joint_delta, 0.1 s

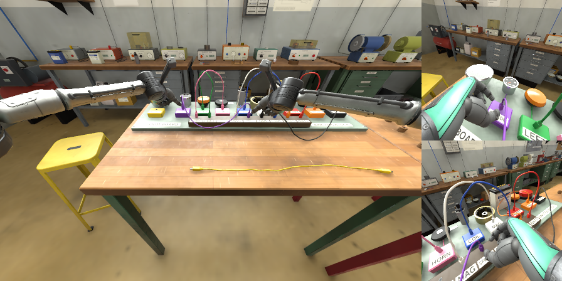R joints 114 47 -103 96 44 -61 131, 707 -186 956, 53 41 -74, 62 -78 2, 11, tips 15 29 124, 15 65 125, 6 44 74, -10 41 66, -22 39 60. L joints 113 32 -106 71 54 -46 117, 788 155 951, 48 -46 -75, -72 -69 -4, 11, tips 15 -28 124, 15 -65 125, 7 -44 74, -10 -40 66, -22 -39 59. Torso joints 171. Base. Head 0 27. Camera 188 0 1224, 77 0 -64, 0 -100 0

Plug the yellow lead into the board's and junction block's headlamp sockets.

R548536484542549459395496t500505499i500496499m500500500r500500499l500500500 L541519489563517440431496t500496499i500504499m500500500r499500500l500500500 B500500500
